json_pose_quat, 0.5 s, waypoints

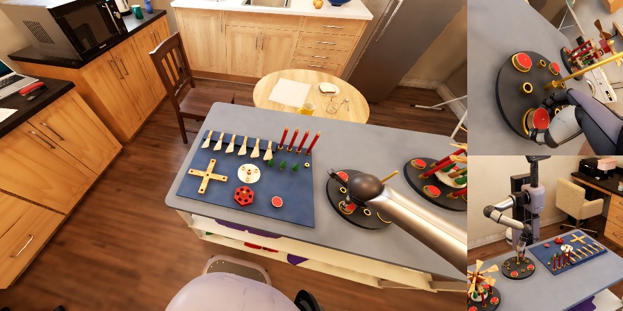R 411 -327 40, -11 6 -99, 49 -86 -11, 32, tips 12 15 104, 20 60 106, 5 61 105, -8 36 46. Base. Camera 122 14 607, 58 14 -81, 23 -97 0
{"arm": {"position": [0.411, -0.327, 0.040], "rotation": [0.043, -0.964, -0.259, 0.048], "gripper": 0.032, "thumb": [0.012, 0.015, 0.104], "index": [0.020, 0.060, 0.106], "middle": [0.005, 0.061, 0.105], "ring": [-0.008, 0.036, 0.046]}, "base": [0.000, 0.000, 0.000]}

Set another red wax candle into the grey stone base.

{"arm": {"position": [0.411, -0.326, 0.038], "gripper": 0.017, "thumb": [0.013, 0.028, 0.102], "index": [0.019, 0.053, 0.104], "middle": [0.005, 0.056, 0.104]}}
